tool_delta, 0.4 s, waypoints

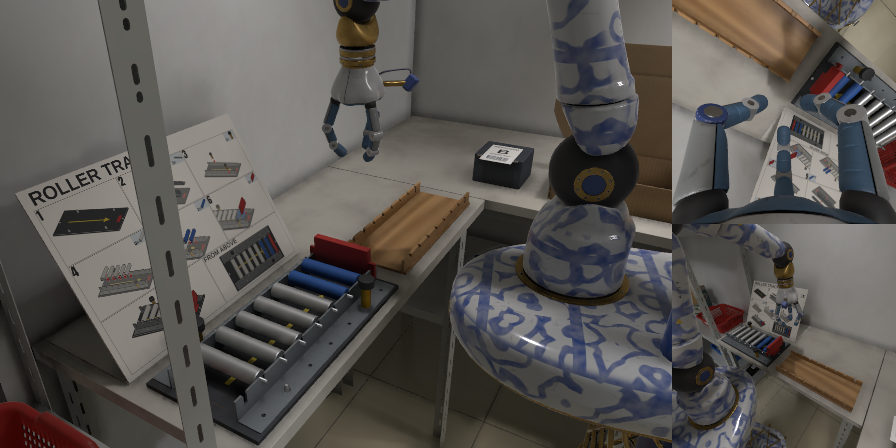R 35 339 943, 2 100 4, -50 5 -87, 43, tips 0 -30 146, 25 15 147, -25 14 147. Base. Camera 562, -1 46 89, 100 2 0

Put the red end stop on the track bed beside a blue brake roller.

done
